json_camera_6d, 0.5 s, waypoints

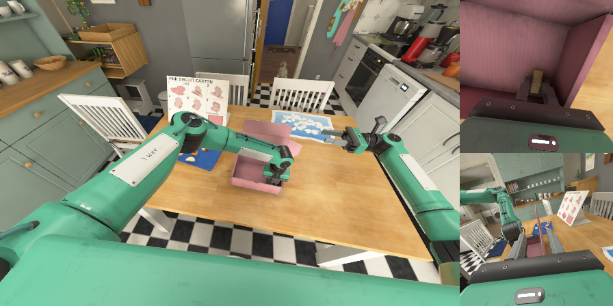R 391 -68 618, -97 -17 16, 24 -69 68, 45. L 205 151 757, 0 66 75, 97 17 -15, 27. Base. Head 6 49. Camera 687, 0 -66 -75
{"right": {"position": [0.391, -0.068, 0.618], "rotation": [0.009, -0.703, -0.711, 0.237, -0.689, 0.685], "gripper": 0.045}, "left": {"position": [0.205, 0.151, 0.757], "rotation": [0.225, -0.735, 0.640, 0.974, 0.169, -0.148], "gripper": 0.027}, "base": [0.000, 0.000, 0.000], "head": [0.108, 0.848]}

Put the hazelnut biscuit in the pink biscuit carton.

{"right": {"position": [0.391, -0.069, 0.618], "rotation": [0.008, -0.703, -0.711, 0.237, -0.689, 0.684], "gripper": 0.045}, "left": {"position": [0.194, 0.091, 0.693], "rotation": [0.225, -0.734, 0.641, 0.974, 0.170, -0.147], "gripper": 0.027}, "base": [0.001, 0.001, 0.000], "head": [0.090, 0.838]}
